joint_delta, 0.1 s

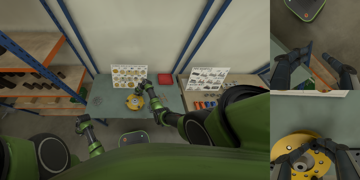R joints -2 14 66 40 -78 89, 548 -141 905, 0 -1 -100, -9 -100 1, 17, tips 0 -21 144, 12 13 146, -12 13 146. L joints 26 -20 105 -39 -92 -81, 263 389 927, 0 0 -100, -57 82 0, 35, tips 0 27 146, 12 -25 147, -12 -25 147. Torso joints 839. Base. Head -11 60. Camera 99 -11 1828, 49 -9 -87, -19 -98 0

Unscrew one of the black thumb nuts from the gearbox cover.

R490595363431294169485t500533482i500473486m500474486 L499500500500500500499t500500500i500500500m500500500 B500500500
